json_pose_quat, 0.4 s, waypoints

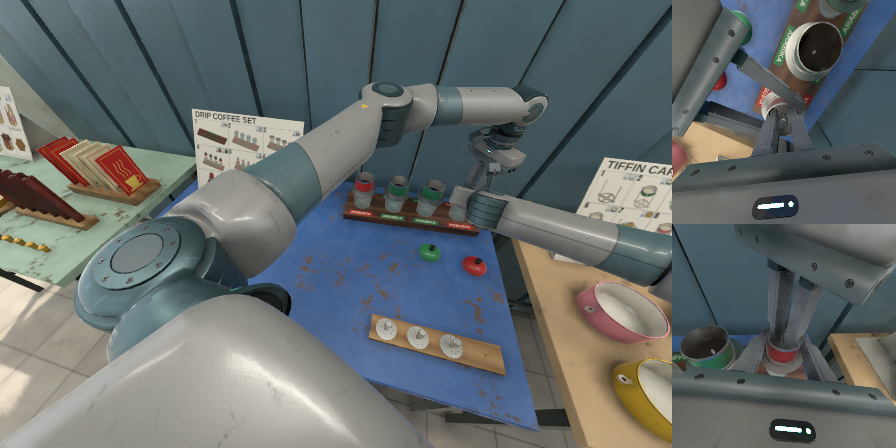R 791 127 124, 82 27 -50, 31 -95 0, 58. L 787 128 127, 0 0 -100, 39 92 0, 20. Base. Head 44 49. Camera 113 55 594, 47 46 -75, 70 -72 0
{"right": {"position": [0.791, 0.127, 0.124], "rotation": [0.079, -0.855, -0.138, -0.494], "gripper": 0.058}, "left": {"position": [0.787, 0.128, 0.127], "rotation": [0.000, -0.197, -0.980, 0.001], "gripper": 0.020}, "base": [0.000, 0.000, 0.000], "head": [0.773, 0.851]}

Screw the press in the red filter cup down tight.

{"right": {"position": [0.790, 0.128, 0.124], "rotation": [0.081, -0.855, -0.137, -0.493], "gripper": 0.048}, "left": {"position": [0.787, 0.128, 0.129], "rotation": [0.001, 0.185, -0.983, 0.002]}, "base": [0.000, 0.000, -0.001], "head": [0.764, 0.851]}
